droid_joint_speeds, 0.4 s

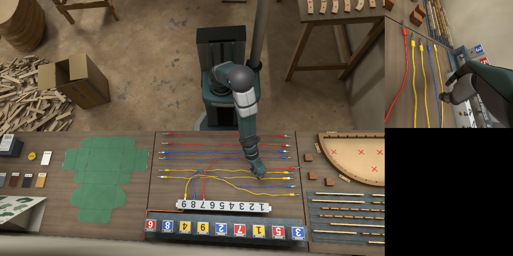R joints -21 33 133 -29 -23, 499 170 96, 22 -17 -96, 77 64 6, 12, tips 15 28 125, 15 66 125, 6 43 74. Torso joints 700. Base. Camera 755 30 1388, -37 -14 -92, -5 99 -14

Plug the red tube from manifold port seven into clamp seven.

[-0.16, 0.03, -0.01, -0.07, 0.84, 0.88, 0.000, 0.000, 0.000, 0.000, 0.000, 0.000, 0.000, 0.000, 0.000, 0.000, 0.000, 0.000, 0.000]
